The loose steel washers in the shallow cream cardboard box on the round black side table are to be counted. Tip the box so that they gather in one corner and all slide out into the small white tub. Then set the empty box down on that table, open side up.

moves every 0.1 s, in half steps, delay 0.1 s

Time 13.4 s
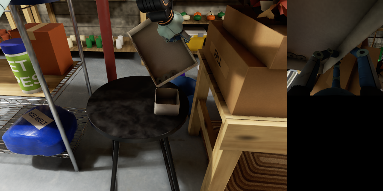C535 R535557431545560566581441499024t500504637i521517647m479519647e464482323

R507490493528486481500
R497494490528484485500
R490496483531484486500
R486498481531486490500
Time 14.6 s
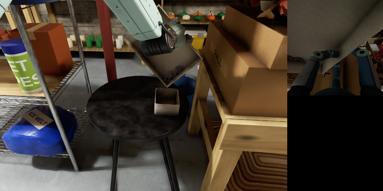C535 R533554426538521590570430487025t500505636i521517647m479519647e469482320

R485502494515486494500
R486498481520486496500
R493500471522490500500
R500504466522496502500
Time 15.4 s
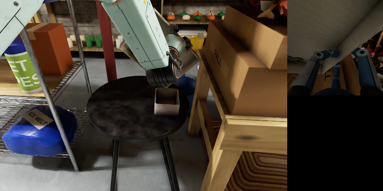C535 R530555416527494596570432476024t500504636i521517647m479519647e477489320

R502512466520498502500
R502512466522498502500
R500510466522500502500
R502512466522500502500
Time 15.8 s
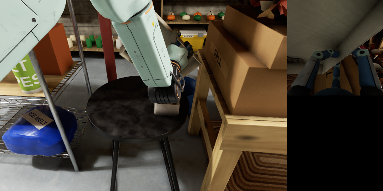C535 R530557410526481595571437468025t500504636i521517647m479519647e480494321

R502512466520500502500
R502514468520500502500
R503512470520498502500
R505512471520498502500
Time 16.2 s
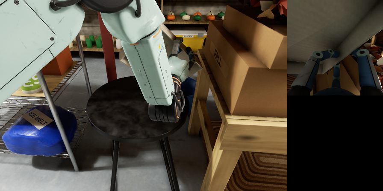C535 R531559401527465590571445457025t500505636i521517647m479519647e486503322

R507512471520496502500
R507510475519494504500
R508510479515494504500
R506506483512494503500
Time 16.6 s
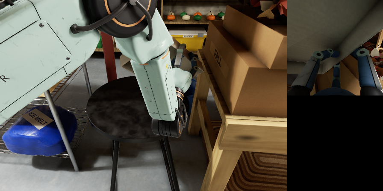C535 R532561395525454585574453453024t500504636i521517647m479519647e491510323

R503502492508496501500
R502502498
hold
hold
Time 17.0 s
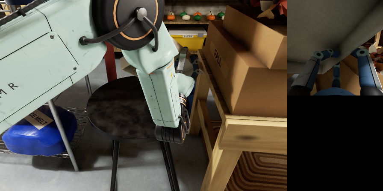C535 R533562393523450583576455452025t500504636i521517647m479519647e492513323

R496492519492500503500
R492482539484502504500
R492472553476504505500
R497464559469506508500
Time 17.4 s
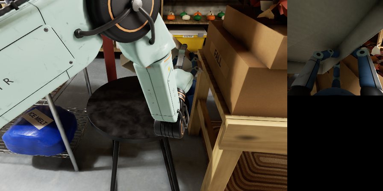C535 R532560399525457587576453455025t500504636i521518647m479519647e487505323

R502462552465508508500
R505464542463510508500
R504468536463510508500
R502472532465510508500
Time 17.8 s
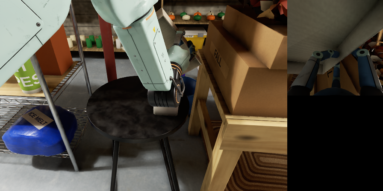C535 R533553410532482593576446464025t500505636i521517647m479519647e477489320

R499480530465508508500
R495488527463508510500
R491494523463508510500
R488500519465508510500
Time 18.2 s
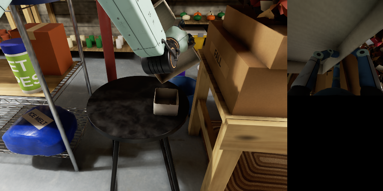C535 R532550417538510592578442474024t500504636i521517647m479519647e467478316

R486508518465508512500
R482516516465508514500
R479522512465508514500
R479528508465508514500
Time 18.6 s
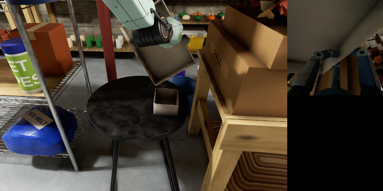C535 R529552420541533585581443483025t500504636i521517647m479519647e463475315

R477530507468508516500
R472536503466508516500
R472540501466508516500
R470540499468508516500
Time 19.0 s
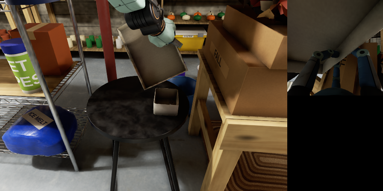C535 R523561421540561569586450493025t500505636i521518647m479519647e459475317

R470542497468508518500
R469544493468510518500
R467546492468510518500
R467548492468510518500
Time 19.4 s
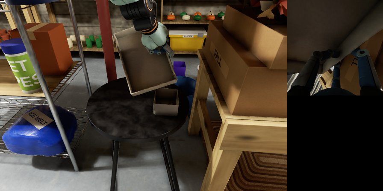C535 R517571419536580549592460498025t500505636i521518647m479519647e459478323

R465550490468510518500
R460554488470510517500
R458556489470510517500
R458558489468508518500
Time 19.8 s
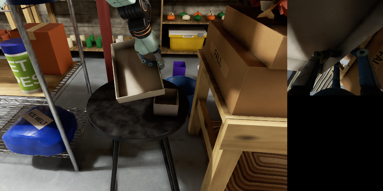C535 R508583416527593525596472499024t500504636i521518647m479519647e459486331

R456562489468510518500
R456568487470510517500
R458578487470510515500
R464586488470512515500
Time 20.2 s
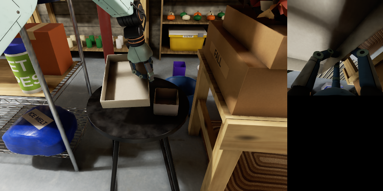C535 R498598413516599501599484497025t500504636i521518648m479519647e460498342

R477584491473512511500
R485578492479508506500
R493562495486504502500
R498548498492502499500
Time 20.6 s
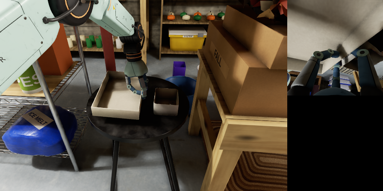C535 R493615410509598481599490492025t500505636i521518648m479519647e461515350

R500534502496500498500
R500524502498500498500
R500512502
hold
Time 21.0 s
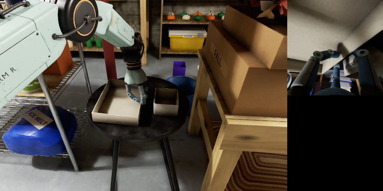C535 R493622410510597478599488492026t500505635i521519648m479519647e461520352

hold
hold
Rt500491507
Rt500489505
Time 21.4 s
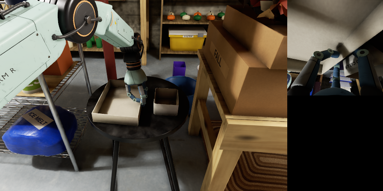C535 R493622410510597478599488492025t500505635i521518647m479519647e461520352

Rt500491502
Rt500491502
Rt500491502
Rt500491501
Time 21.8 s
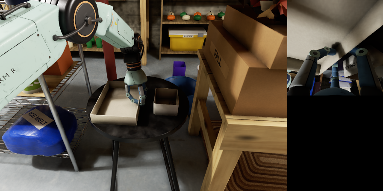C535 R493622410510597478599488492022t500493641i521512647m479512647e461520352

Rt500486504
Rt500483505
hold
Rt500493502
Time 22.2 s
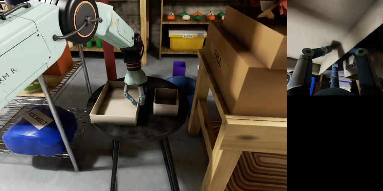C535 R493622410510597478599488492031t500478645i521511647m479512647e461520352

R500502500t500494502
Rt500492503
R500500500t500495501i506505500m494504500
R504486500t500481500i517511500m483510500
R506468499t500478499i517511500m483510500
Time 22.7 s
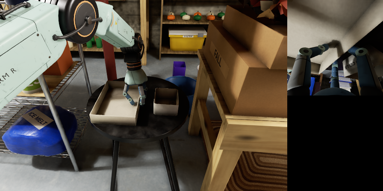C535 R494622410510597478599488492041t500469647i524513647m476513647e461520352

R506444499t500486500
R502428498t500497500
R497422494t500503500
R493422489498500498500
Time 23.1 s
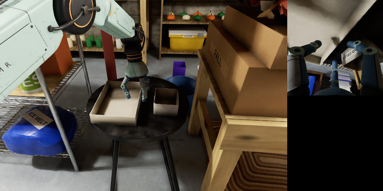C535 R494609410510597478599488492075t500453647i539522647m461522647e460511349

R486426481m500501500
R483432476
R483440476
R486456481
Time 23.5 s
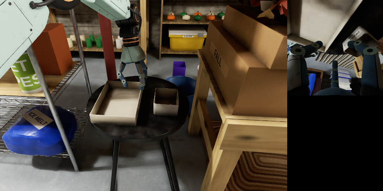C535 R492593405511597478599487492074t500455647i539523647m461522647e457498343

R493478489
R498492496
hold
hold
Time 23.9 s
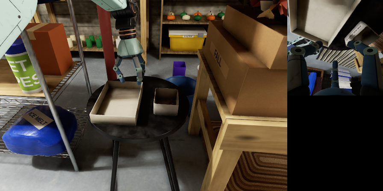C535 R490588403511597477599487492074t500455647i539523647m461523647e457495341

hold
hold
hold
hold
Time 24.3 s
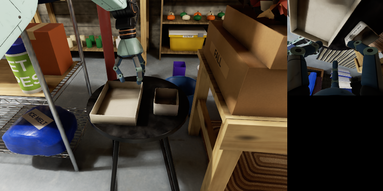C535 R490588404511597477599487492074t500455647i539523647m461523647e457496341

hold
hold
hold
hold
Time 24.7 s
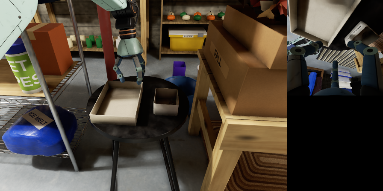C535 R490588404511597477599487492074t500455647i539523647m461523647e457496341

done
